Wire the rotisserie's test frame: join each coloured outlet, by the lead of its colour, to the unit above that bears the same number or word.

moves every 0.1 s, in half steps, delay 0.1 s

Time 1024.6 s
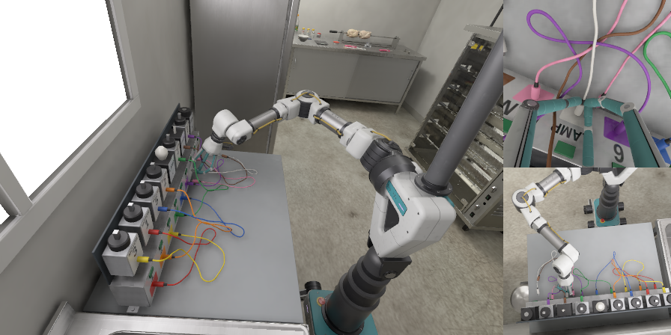C538 R453687473460591504487499401003t500483698i504497698m501502699e566611508

R477494491
R485496492
R498496496500498502500
R510496497e513494509
R512496499e515496510
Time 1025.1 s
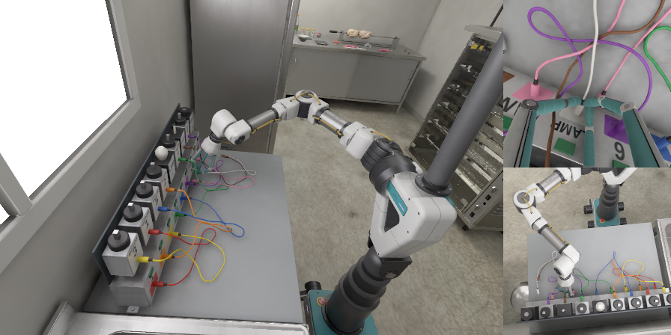C538 R452687473460592504487499401005t500482698i504496698m502504699e565610507

hold
Rt500511497i486497494m511488493
Rt500509498i488498496m509489495
Rt500511497i486497494m511488493
Rt500495500i503507501m494498500
Rt500496499
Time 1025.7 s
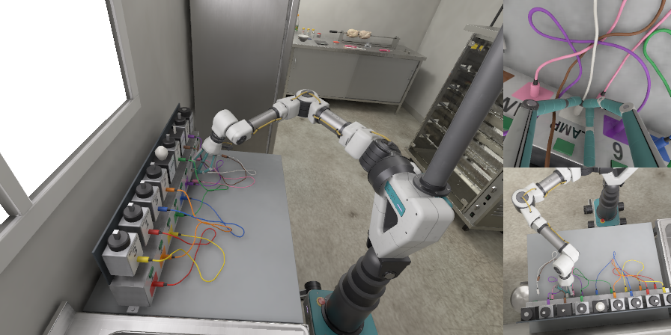C538 R453686473459591504488499401005t500482699i502496698m501505699e566610508

Ri504506501m493498500
Rt500495500i505506502m494500500
R502498498t500495501i504504501
hold
Rt500499501
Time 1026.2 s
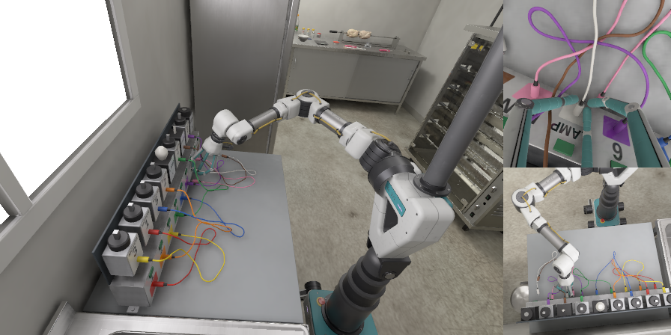C538 R453686473459591504488498401017t500475698i508504699m491505700e566610508

hold
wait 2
R510484497
R520468498
R541444503500498500500
R562430513500496500500
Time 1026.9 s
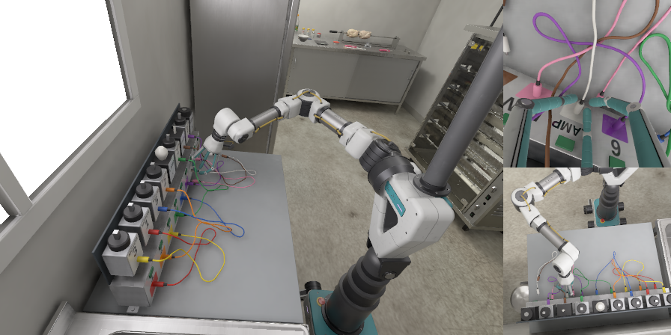C538 R455684473459591504488499401019t500474699i509506700m490506700e567609509

R578430535500490498500
R583444559500486498500
R566468589500484496500
R543488612500484496500e568512531
R520504627502484496500e548510519
